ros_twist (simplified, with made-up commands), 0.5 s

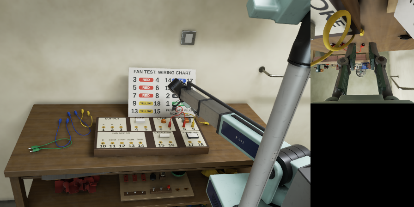R 743 69 73, -13 -69 -72, 98 -18 0, 23. Base. Camera -566 606 884, 86 -18 -49, -15 -98 9

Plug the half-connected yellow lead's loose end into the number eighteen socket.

twist: {linear: {x: -0.020, y: -0.077, z: -0.080}, angular: {x: 0.12, y: -0.02, z: 0.16}}
gripper: {position: 0.023}
cmd_vel: {linear: {x: 0.000, y: 0.000}, angular: {z: 0.000}}
